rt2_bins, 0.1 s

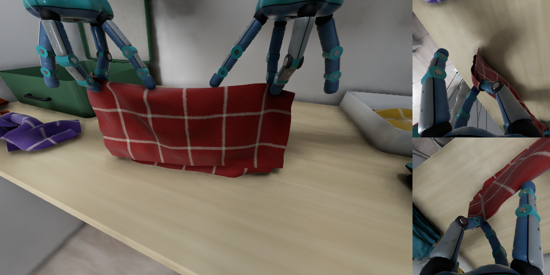R 387 -76 958, -4 0 -100, 100 0 -4, 0, tips 0 -5 122, 85 0 117, 0 7 121, -75 0 122. L 387 186 957, -4 0 -100, 100 1 -4, 0, tips 0 2 123, 76 0 122, 0 -10 122, -78 0 121. Base. Head 4 34. Camera 166 7 1014, 83 6 -56, 7 -100 0

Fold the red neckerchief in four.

0 134 128 123 127 132 128 255 128 128 128 128 128 128 128 128 128 128 128 128 134 128 123 127 130 128 255 128 128 128 128 128 128 128 128 128 128 128 128 128 128 128 128 128
